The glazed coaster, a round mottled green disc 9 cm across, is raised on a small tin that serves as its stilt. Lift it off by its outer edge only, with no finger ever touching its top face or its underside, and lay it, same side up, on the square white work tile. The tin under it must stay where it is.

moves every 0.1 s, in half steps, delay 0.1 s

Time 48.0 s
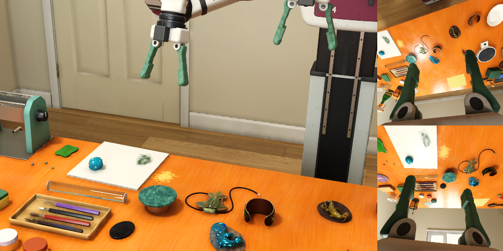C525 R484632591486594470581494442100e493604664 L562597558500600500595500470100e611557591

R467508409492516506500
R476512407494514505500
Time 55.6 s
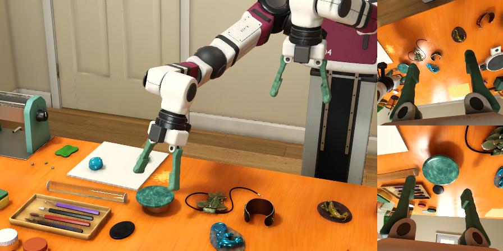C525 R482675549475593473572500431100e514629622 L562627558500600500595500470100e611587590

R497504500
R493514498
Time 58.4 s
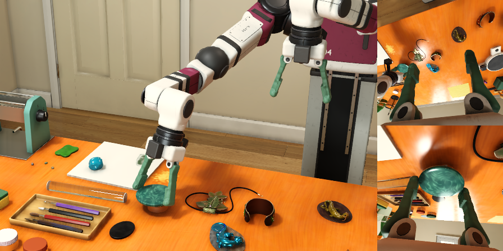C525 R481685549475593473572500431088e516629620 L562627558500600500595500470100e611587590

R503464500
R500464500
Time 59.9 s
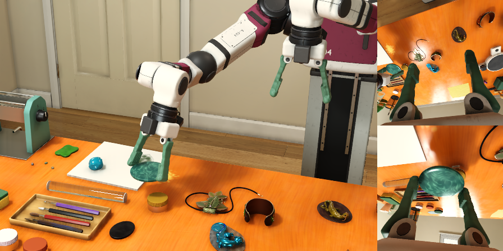C525 R476675561473593473570500429087e507636633 L562627558500600500595500470100e611587590

R467500588502504499500
R465500588502506499500
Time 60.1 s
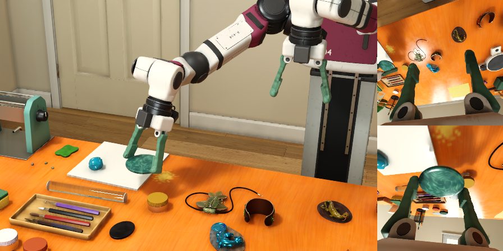C525 R472675571473593474569500427087e503639641 L562627558500600500595500470100e611587590

R465502588502506499500
R468506583500504500500
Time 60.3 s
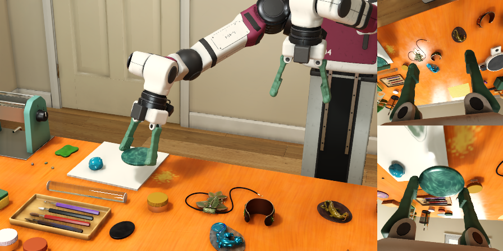C525 R468675580472593475567500426087e499640650 L562627559500600500595500470100e611587590

R471514574500506500500
R479530555
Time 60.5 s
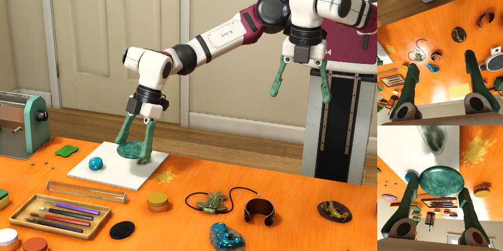C525 R465676590472593475566500425087e496639660 L562627559500600500595500470100e611587590

R486542536502504499500
R493544516500504500500
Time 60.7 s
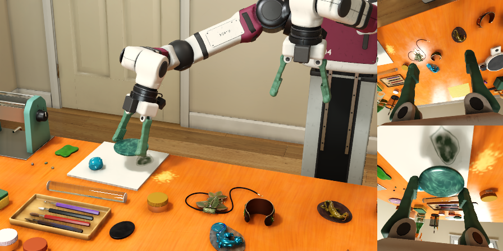C525 R462679596471593476565500424087e494639666 L562627559500600500595500470100e611587590

R498540504500504500500
R500532500
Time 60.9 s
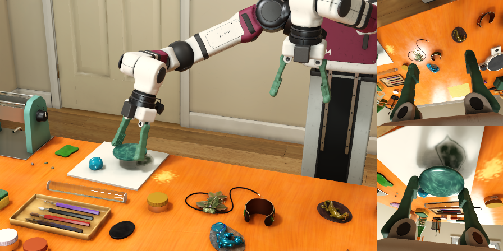C525 R461684598471593476563500423087e495641668 L562627559500600500595500470100e611587590

R500522500
R501514502
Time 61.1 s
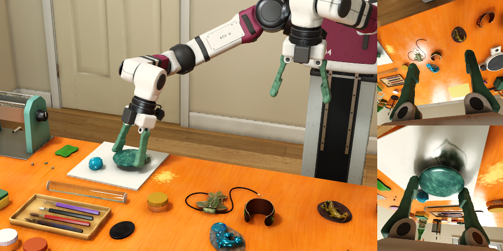C525 R461688598471593477563500422087e496643668 L562627558500600500595500470100e611587590

R501510502
R500506500
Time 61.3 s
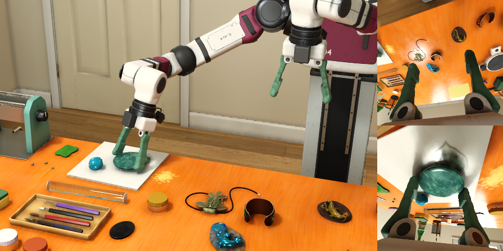C525 R461690598471593477563500422087e496644668 L563627558500600500595500470100e611587590

R500502500
R500502500
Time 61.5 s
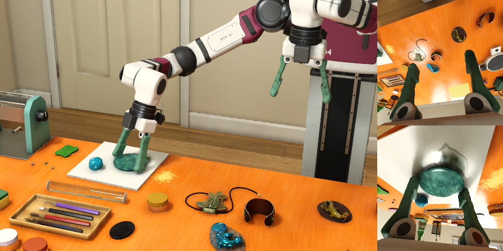C525 R461691598471593477563500422087e497644668 L563627559500600500595500470100e611587590

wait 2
R500502500500500500512
hold
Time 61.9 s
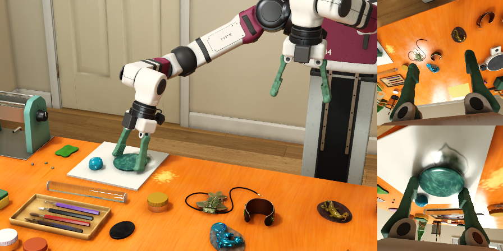C525 R461691598471593477563500422087e497644668 L563627559500600500595500470100e611587590

hold
hold
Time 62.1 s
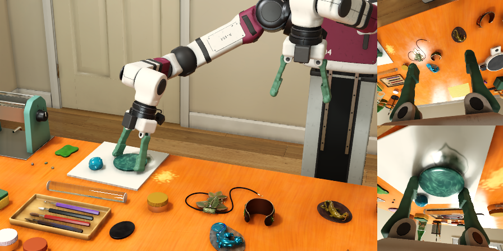C525 R461691598471593477563500422089e497644668 L563627559500600500595500470100e611587590

hold
hold
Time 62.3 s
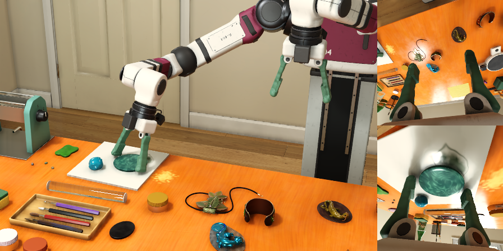C525 R461691598471593477563500422100e497644668 L562627559500600500595500470100e611587590

R500496500
R500488500
R501476502
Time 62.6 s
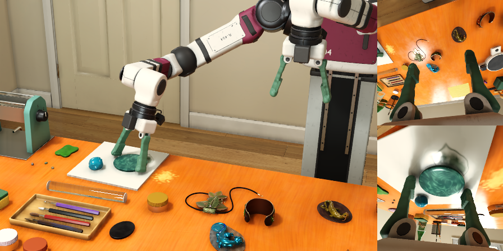C525 R461691598471593477563500422100e497644668 L562627559500600500595500470100e611587590

R501462502
R505444503
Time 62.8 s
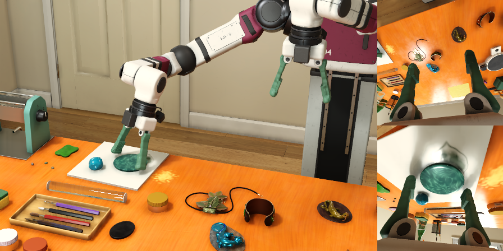C525 R461688599471593477563500422100e496643668 L562627558500600500595500470100e611587590

R512426508
R516424513
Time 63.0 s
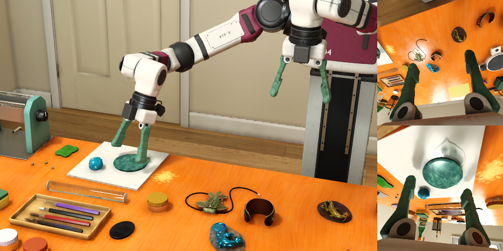C525 R462682599471593476563500422100e495640669 L562627558500600500595500470100e611587590

R516430513
R513444510
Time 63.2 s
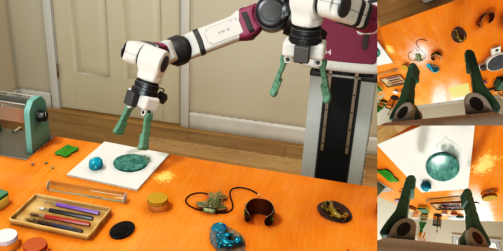C525 R463674600471593476563500422100e493636670 L563627558500600500595500470100e611587590

R509464508
R507480505
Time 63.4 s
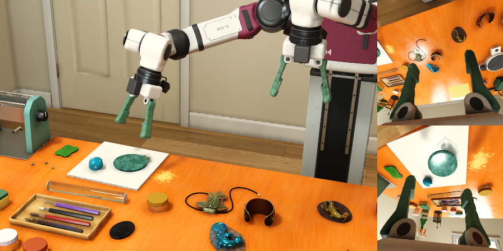C525 R465667601471593476563500422100e491632671 L563627559500600500595500470100e611587590

hold
hold
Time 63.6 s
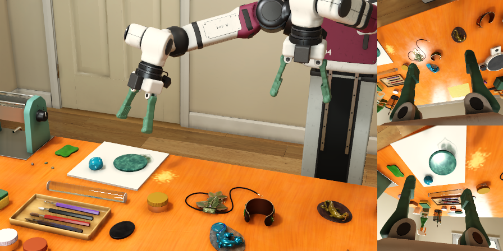C525 R466665602471593476563500422100e491630671 L563627559500600500595500470100e611587590

hold
hold
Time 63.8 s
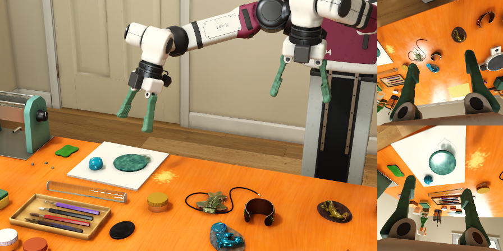C525 R466665602471593477563500422100e491630671 L563627559500600500595500470100e611587590

R500500500
hold
